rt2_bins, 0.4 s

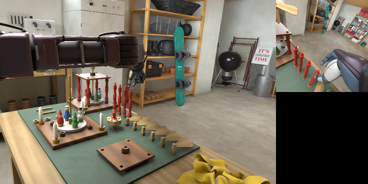R 686 -237 192, 6 34 -94, 98 -18 0, 18, tips 13 18 104, 13 61 106, 5 37 62, -8 34 56, -18 32 50. Base. Camera -209 -584 422, 91 32 -26, 34 -94 6

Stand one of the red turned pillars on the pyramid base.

0 128 129 108 128 128 128 197 128 128 128 128 128 128 128 128 128 128 128 128 128 128 128 128 128 128
